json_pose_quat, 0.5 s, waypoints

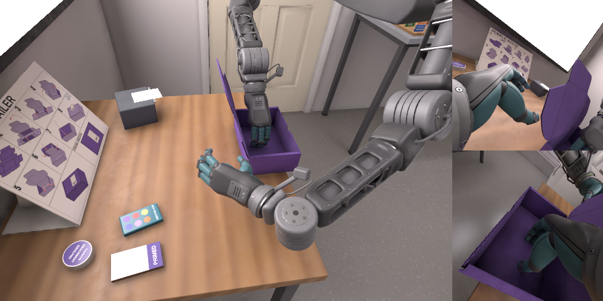R 423 133 751, -3 -10 -99, 20 97 -11, 50, tips 15 14 124, 22 78 125, 4 79 125, -13 80 122. L 590 280 849, -20 -92 -33, -92 29 -26, 60, tips 15 -9 124, 21 -84 125, 4 -84 125, -12 -84 121. Base. Camera 742 674 1275, -26 -67 -69, -94 34 2
{"right": {"position": [0.423, 0.133, 0.751], "rotation": [0.010, -0.101, -0.993, 0.053], "gripper": 0.050, "thumb": [0.015, 0.014, 0.124], "index": [0.022, 0.078, 0.125], "middle": [0.004, 0.079, 0.125], "ring": [-0.013, 0.080, 0.122]}, "left": {"position": [0.590, 0.280, 0.849], "rotation": [0.398, 0.420, -0.698, 0.422], "gripper": 0.060, "thumb": [0.015, -0.009, 0.124], "index": [0.021, -0.084, 0.125], "middle": [0.004, -0.084, 0.125], "ring": [-0.012, -0.084, 0.121]}, "base": [0.000, 0.000, 0.000]}

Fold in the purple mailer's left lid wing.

{"right": {"position": [0.421, 0.130, 0.744], "rotation": [0.010, -0.103, -0.993, 0.063], "gripper": 0.056, "index": [0.021, 0.085, 0.126], "middle": [0.004, 0.083, 0.126], "ring": [-0.013, 0.081, 0.122]}, "left": {"position": [0.552, 0.278, 0.858], "rotation": [0.397, 0.421, -0.697, 0.423], "thumb": [0.015, -0.010, 0.124], "index": [0.021, -0.085, 0.125], "middle": [0.004, -0.085, 0.125]}}
